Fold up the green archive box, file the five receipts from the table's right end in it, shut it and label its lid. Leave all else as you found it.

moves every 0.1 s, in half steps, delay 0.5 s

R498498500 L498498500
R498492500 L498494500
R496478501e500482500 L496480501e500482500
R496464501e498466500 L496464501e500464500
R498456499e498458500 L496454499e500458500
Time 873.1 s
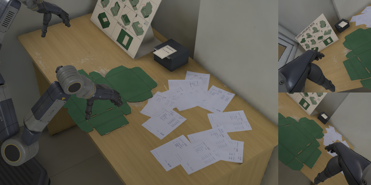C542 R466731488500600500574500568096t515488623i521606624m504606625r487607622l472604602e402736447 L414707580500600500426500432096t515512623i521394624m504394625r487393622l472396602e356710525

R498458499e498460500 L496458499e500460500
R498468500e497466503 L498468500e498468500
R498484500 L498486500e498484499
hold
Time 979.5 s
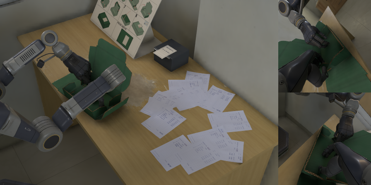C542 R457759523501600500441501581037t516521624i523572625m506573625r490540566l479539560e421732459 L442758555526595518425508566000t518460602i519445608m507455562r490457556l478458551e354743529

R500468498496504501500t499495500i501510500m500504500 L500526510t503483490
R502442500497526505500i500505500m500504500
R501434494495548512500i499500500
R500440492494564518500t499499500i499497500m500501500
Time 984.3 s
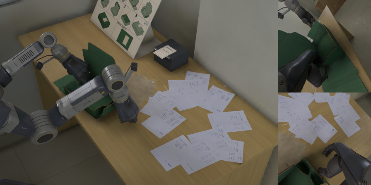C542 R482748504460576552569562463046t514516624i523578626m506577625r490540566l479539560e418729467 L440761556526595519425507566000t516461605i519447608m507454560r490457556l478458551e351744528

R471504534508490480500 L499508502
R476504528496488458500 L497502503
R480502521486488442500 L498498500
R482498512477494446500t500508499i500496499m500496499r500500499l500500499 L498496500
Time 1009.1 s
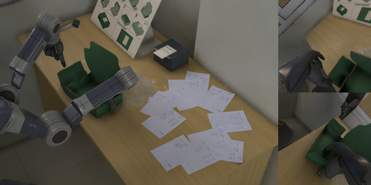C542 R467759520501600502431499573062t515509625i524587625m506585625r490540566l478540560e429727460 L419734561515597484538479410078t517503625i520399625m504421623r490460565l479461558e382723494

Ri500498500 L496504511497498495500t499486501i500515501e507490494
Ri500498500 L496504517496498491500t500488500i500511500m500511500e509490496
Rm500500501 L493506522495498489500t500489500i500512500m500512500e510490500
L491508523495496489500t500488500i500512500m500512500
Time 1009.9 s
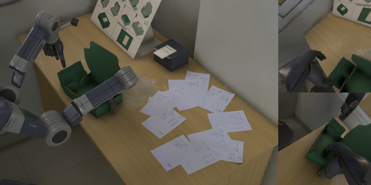C542 R467759520501600502431499573061t515509625i524585625m506585625r490540566l478540560e429727460 L418735564521596481538474411071t515496624i524412626m507409625r490460566l479461559e384721493

L492516520493496487500t501487498i499507499m500508498r500499499l500500499
Ri500498501 L495518515495498487500t500497500i500503500m500502500r500499500l501500500
L495522512495498489500t500501500i500499500m500499500r500500501
Rm500500502 L497524505496496491500l500500501
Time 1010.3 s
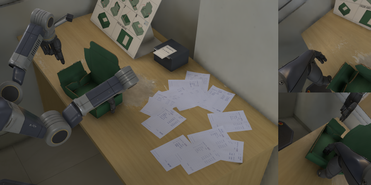C542 R467759520500600502431499573061t515509625i524585625m506585625r490540566l478540560e429727460 L417737569530593478537468413050t515486625i524421626m507421626r490460566l479461559e385721496

Ri500498500 L500524500496496491500t500503500
L503524495
L504522493500500498500
L506516492
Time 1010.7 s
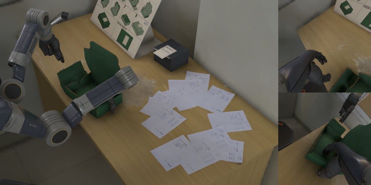C542 R467759520500600502431499573061t515509625i524584625m506585625r490540566l478540560e429727460 L416740573539589474536460415039t515479624i524426625m507426625r490459565l479461559e385722498

L506510492
hold
hold
Rm500501501 L500500500
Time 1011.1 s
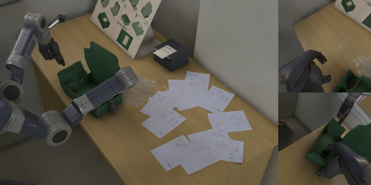C542 R466759521500600502431499573060t515509625i524584626m506584625r490540566l478540560e429727460 L416746573544586473535456417046t515484624i524423625m507423625r490460566l479461560e382724497

hold
L505500497496498499500
L524504478473492492500
L539506458451486485500
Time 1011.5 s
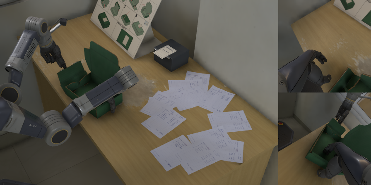C542 R466759521500600502431499573060t515509625i524584626m506584625r490540566l478540560e429727460 L417747572544586473535456417046t515484624i524423625m507423625r490460566l479461560e381725496

L545506454446488480500e550446511
L541502457451492477500
L538500460465496482500
L537500465482500486500
Ri500498500 L535502467504506489500
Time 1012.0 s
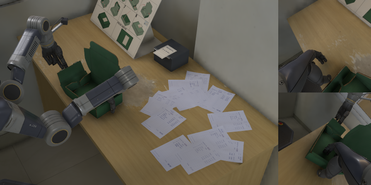C542 R467759520500600502431499573061t515509625i524584625m506585625r490540566l478540560e429727460 L422748567551576460536439429046t515484624i524423625m507423625r490460566l479461560e387720497

L532504470520508491500
L525502474544512502500
L520500479559512513500t500500501
L514500482555508522500t500493500i500503500m500503500r500500499l500500499
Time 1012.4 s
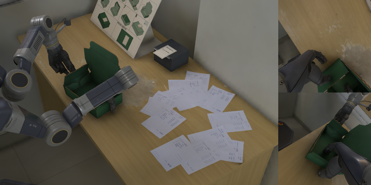C542 R467759521500600501431499573060t515509625i524584625m506584625r490540566l478540560e429727460 L432747557562555444528418450046t515483624i524423625m507423625r490460566l479461560e392713497

L509500486543502527500t501484497i499508499m499508498r500500497l501500497
L508500490539498528500t501476494i499512498m499511497
L508502490538496530500t499503500i500501500m500499500r500500501l500500501e483508488
L508508490535490533500t498511502l500500502e492500492
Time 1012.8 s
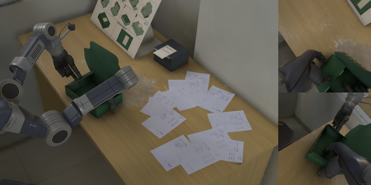C542 R466759520500600501431499573060t515509625i524584625m506584625r490540566l478540560e429727460 L437748552557570457523436426046t516483624i524423625m507423625r490460566l479461560e383719486

L507514488531484536500t497516503i501500500m501494502
L504520493523480538500t498511501m500499501
L503522497513482538500t499502500i500501500m500499500
L504524499504490536500t501487498i499505499m500504499r500500499l500500499
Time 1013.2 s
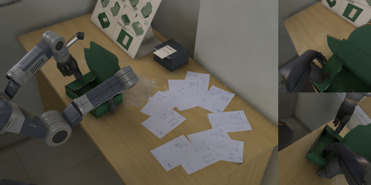C542 R466759520500600501431499573060t515509625i524584625m506584625r490540566l478540560e429727460 L438749551540590482534468412025t517468622i523426625m506431623r490460564l479461558e377722482

L501526504498496533500t502472494i498511498m500510497r500500497l500500498
L499526506492498529500t503470493i498513498m499512497l501500497
L498522509491500521500t502481495i499510498m499507498r500500497
Ri500497500 L495514505490500509500t501489497i499513497m500508498r500500497l501500497
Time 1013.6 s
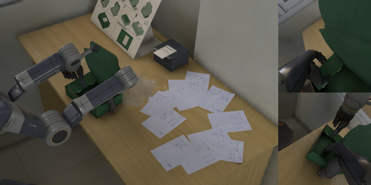C542 R467759520500600502431499573061t515509625i524585625m506585625r490540566l478540560e429727460 L439753550514599502550494414045t515485625i524425625m506425625r490460566l479461559e380719484

L491510504491500498500t500489497i499514497m500508498
Rm500500501 L491510504492500494500t500487497m500508498r499499498l500499498
L492512502493500496500t500484495
L492512502491500496500t500482494i499512497r500499498
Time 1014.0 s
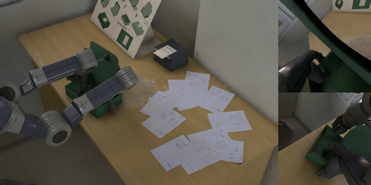C542 R467759520500600502431499573061t515509625i524585625m506585625r490540566l478540560e429727460 L438757550493600498552501414019t516466621i523430624m506434623r491460563l479461557e387715490

Rm500500502 L490512502490498494500t500481493m500506498l500499499
L491512504490498494500t499480493i499512497m500506498r500499498
Ri501496501 L491512504490500492500t500477492i499514496m500508498
L489510505490500492500t499476491i499514496
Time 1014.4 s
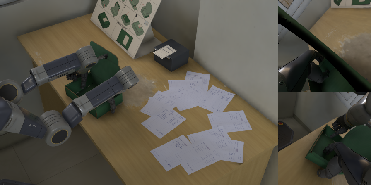C542 R467759520500600502431499573061t515509625i524585625m506585625r490540566l478540560e429727460 L438757551497600492552495415018t516468623i523433624m506437622r490460561l479460554e387715489

Rm500499502 L489510505490498492500t500474490i499514496r500499499l500500499e499500494
L489512505490498492500t499472489m499507497
Ri500497500 L489510505490500492500t499470488m499507497
L491510504490500492500t499469487
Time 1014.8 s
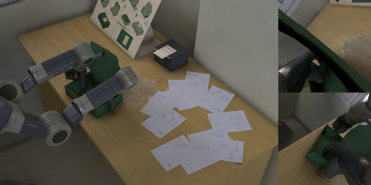C542 R467759520500600502431499573061t515509625i524584626m506585625r490540566l478540560e429727460 L437757551504599485552485416016t516468623i523435624m506439622r490459559l479459553e387715489

Rm499499501 L491510504490498494500t500468486i499513496m500507497
Lt500466485m500508497r499500499
Ri500497500 L492508502500500502500t500465484l500499499
Ri500497500 L494508499516498507500t500464483i498513495
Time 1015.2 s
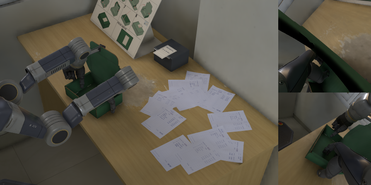C542 R467759520500600502431499573060t515509625i524584626m507585626r490540566l478540560e429727460 L437757552510597479551477417016t516469624i523437624m506440622r490458558l478459553e387715488

Ri500497499 L495506497529494510500
L495506497536494512500t500463482i498514495m500509496r500499499
L496506499538494514500t500463482i498516494m499511495
Rm500499501 L496506501540492513500
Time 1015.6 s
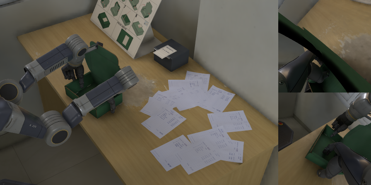C542 R466759520500600502431499573060t515509625i524584626m506584626r490540566l478540560e429727460 L437757552513596477551473418016t516470624i524437624m506440622r490458557l478459552e387715488

Ri501501500 L495508503538492512500t500465483i497518493m499513494
L493508506524496507500
Rm501498501 Lt501467483i497519492m500515491l500500499
Ri500502501
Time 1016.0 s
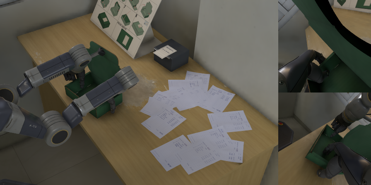C542 R467759520500600502431499573059t515509625i524582625m506585625r490540566l478540560e429727460 L437757551506600502556498417015t516467623i524435624m506439623r490457556l478458552e383718486

Rr500500501
Ri500503501m500497502
Rm500497501 Lt501468485i499520492
Ri500504500m500496501
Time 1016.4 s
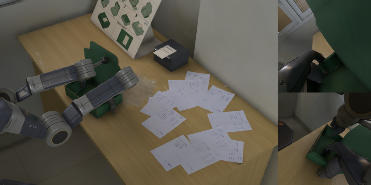C542 R467759520500600502431499573060t515509625i524582625m506586625r490540566l478540560e429727460 L437757551501598518558514420015t514466622i522435625m505438624r490457556l478458551e382720487

Lt502472487i498521492m500516492
Ri499505500
hold
Ri499505500
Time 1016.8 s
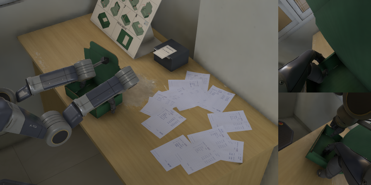C542 R467759520500600502431499573060t515509625i524582625m506586625r490540566l478540560e429727460 L437757551501598518558514420008t513461620i522437624m505440622r490457556l478458551e382721487

Rm501496501 L497504503500500502500
Ri500505500 L498506500509498512500t501477489i498516493m500512494
L500506498522494524500t501479491i498515494m500511495
Rm500496501 L500508498524494523500t500481493i498514495
